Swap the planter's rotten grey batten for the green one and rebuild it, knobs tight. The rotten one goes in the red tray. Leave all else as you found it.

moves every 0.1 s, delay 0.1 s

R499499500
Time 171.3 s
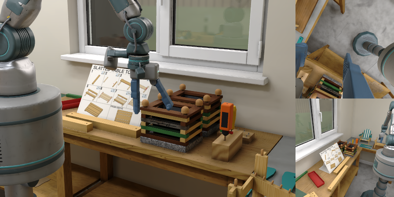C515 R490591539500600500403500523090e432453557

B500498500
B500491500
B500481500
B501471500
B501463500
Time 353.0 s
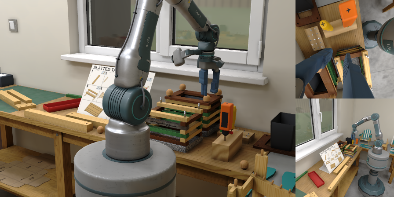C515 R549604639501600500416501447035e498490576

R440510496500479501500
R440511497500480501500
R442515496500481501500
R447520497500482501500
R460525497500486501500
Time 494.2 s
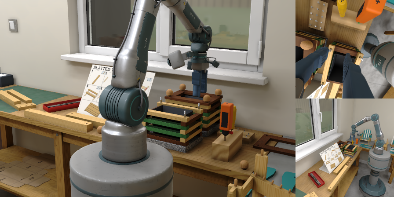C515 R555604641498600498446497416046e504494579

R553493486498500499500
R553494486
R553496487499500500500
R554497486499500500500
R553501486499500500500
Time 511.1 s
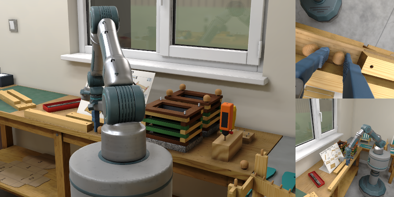C515 R437661686500600499416500555030e455525626

hold
hold
R501497499
R501488499
R502476498501499500500
R505462495501493500500
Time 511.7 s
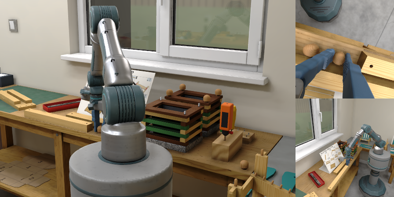C515 R437658686500600500416500555030e455522624

R510455492500484500500
R518458487499472500500
R525467482499462500500
R529472480499456500500
R529472480499455500500
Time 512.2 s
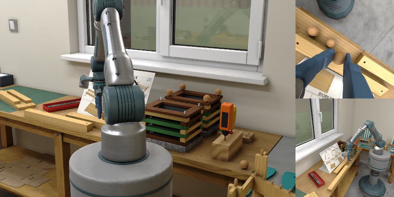C515 R445640680500600500401500513030e462508611

R528472480499455500500
R528473479500455500500
R528473479500455500500
R529473479499455500500
R529473480499455500500
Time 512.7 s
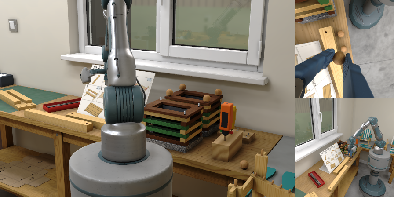C515 R459626670500600501421500438030e470498597

R529473480499455500500
R529473479499455499500
R528473479500455499500
R528474479500455499500
R528476480500455499500
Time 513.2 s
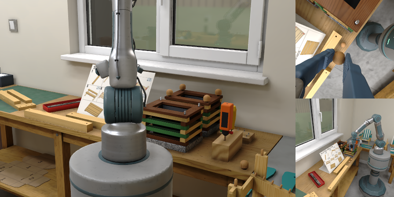C515 R475612658499600501497501400030e476491581

R529484480499455499500
R529493480499455499500
R528503480499456500500
R527508480500457500500
R523510483500463499500
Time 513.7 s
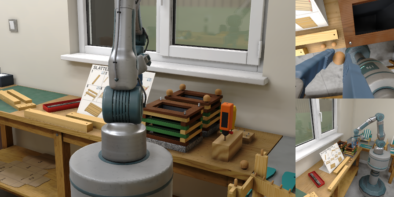C515 R488609649499600500563501422030e480489573

R517508487500472499500
R509504493500484499500
hold
R500499499
hold
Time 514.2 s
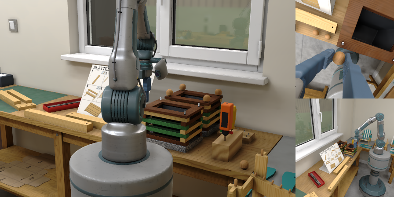C515 R494612645500600500585500448030e481489572

hold
hold
R499499499
hold
R499499499
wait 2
R504500507
R509502515
R511503517
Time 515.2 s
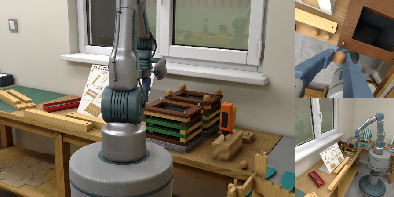C515 R495613648500600500585500448030e482489575

R509503514
R505502508
R503502503
R501503500
R500504499
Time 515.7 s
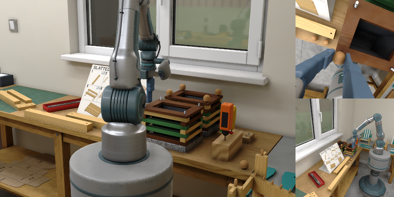C515 R498615652500600500585500448030e483491580

R500505499
R500504499
R500502499
hold
hold
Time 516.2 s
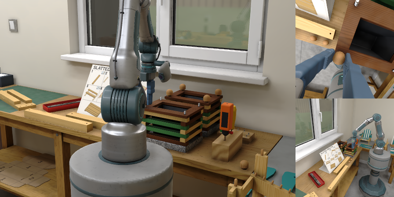C515 R498617652500600500585500448030e483491581

R499501499
R499503499500501500500
R499504498500508500500
R498502498500519500500
R497501496500535500500
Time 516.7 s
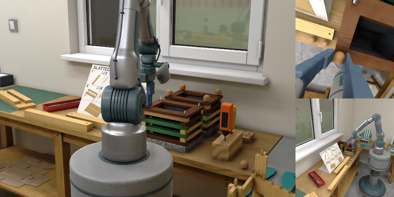C515 R498618652500600500578500438029e483491582

R495501496500549500500
R494501496500557500500
R493501497500559500500
R492501499500559500500
R493501501500559500500
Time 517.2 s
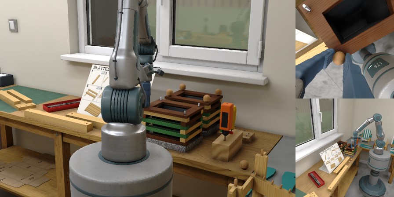C515 R494618650501600500485500401029e482491580

R493501502500559501500
R494501504501558501500
R495500505501558500500
R496500506501559500500
R497500507501559500500
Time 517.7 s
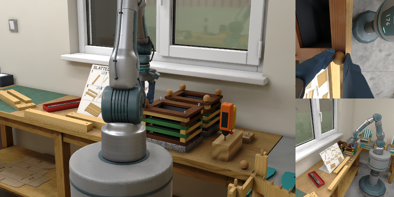C515 R491618652500600499412500452029e481491582

R499500508501559500500
R501500508501559499500
R502500508501559499500
R504500507501558499500
R505500506501558499500
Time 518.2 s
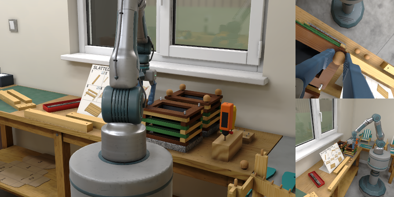C515 R491618656499600499419500559029e482493585

R507500505501558499500
R508500504500559499500
R508500502500559498500
R509500501500559498500
R509500499500558499500
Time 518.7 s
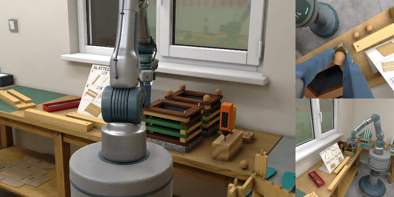C515 R495619658499600500509500600029e483493586

R508500497500559499500
R508500496499559499500
R507500494499558499500
R506500493499558499500
R504499493499555499500
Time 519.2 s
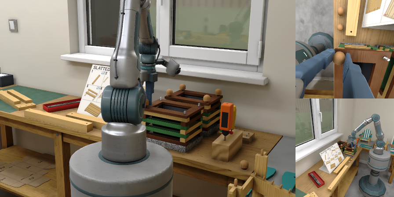C515 R498619656499600501585500553029e484493585

R503499495499536499500
R501499497
hold
R500499499500500500500
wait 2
R500499499500500500514
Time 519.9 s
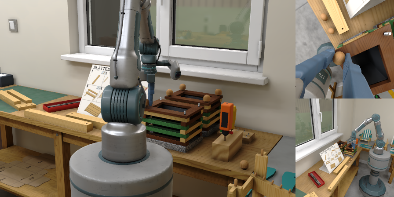C515 R498619655500600500597500523029e484492584

hold
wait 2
R500499499
hold
R500499500500496500500
R500498504500475500500
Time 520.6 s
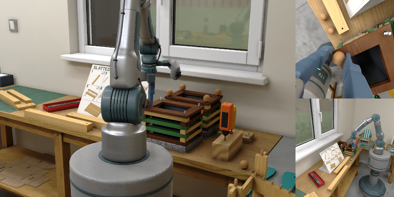C515 R498619655500600500597500523043e484493584

R499497508500452500500
R496498508500439500500
R493498506501437500500
R490499503501437501500
R489499502501437501500
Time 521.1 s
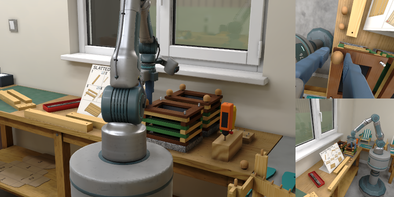C515 R497618658500600500544500590043e483493587

R489499500500437500500
R490499497500437500500
R491499494500437501500
R492499493500437501500
R493498492500437501500
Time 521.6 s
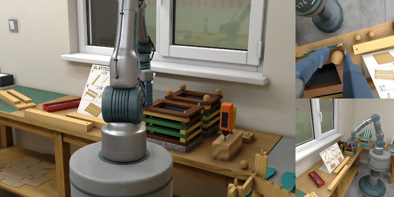C515 R492618658501600499438501579043e481493586

R495498490500436501500
R497499488500436501500
R499499488500437501500
R502499489500437501500
R504499490500437501500
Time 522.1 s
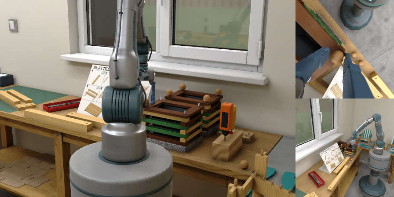C515 R490618653501600500402501479043e481491581

R506499491499437501500
R508499492499437500500
R510499494500437500500
R510499496500437500500
R511499498500437500500
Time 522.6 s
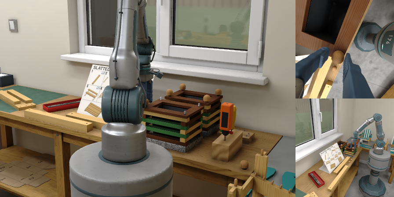C515 R494618649500600500487500401043e482491579

R510499501500436500500
R509499504500436500500
R507499506500439500500
R504499506500452499500
R500499504500468499476
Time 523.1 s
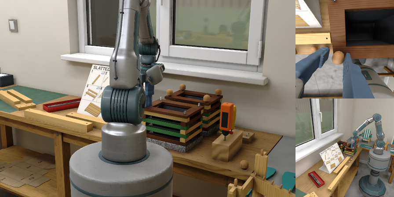C515 R498618652499600500579500439043e484492582

R499499502500484499500
hold
hold
hold
R499498500
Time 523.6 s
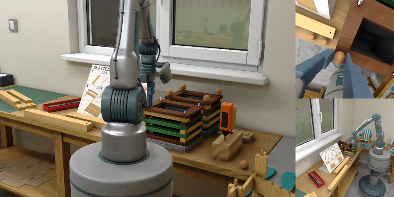C515 R498618652500600499587499451029e484492582

R499498500501505501500
R497498498501524500500
R495498496501546500500
R493498496501559500500
R492498497501561500500
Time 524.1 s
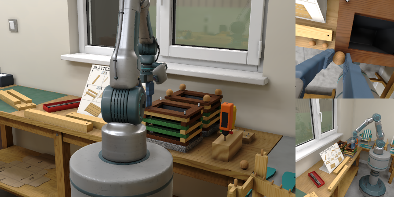C515 R497618651501600500552499414029e483491581

R491498498501561500500
R491498500501562500500
R491498502501562501500
R492498503501561500500
R493498505501561500500
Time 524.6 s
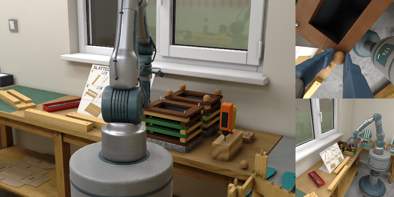C515 R493619651501600499450500413029e482491581

R494498506501561500500
R496498507501562500500
R497498508501562500500
R499498508501561499500
R501498508501561499500
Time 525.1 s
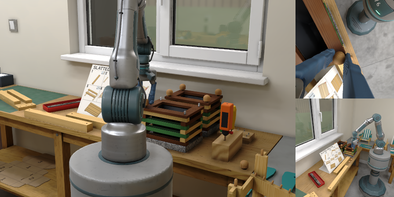C515 R491619653499600499400499491029e481492584

R502498508501561499500
R504498507501562498500
R506498506501562498500
R507498505500561498500
R507498503500560498500
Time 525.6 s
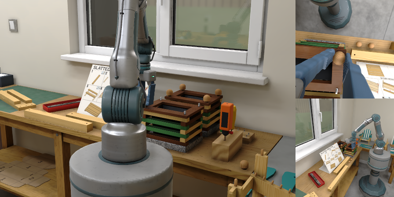C515 R492619657499600500445500583029e482493586

R508498501500561498500
R508498500500561499500
R507498498499560499500
R507498496499560499500
R506498495499560499500
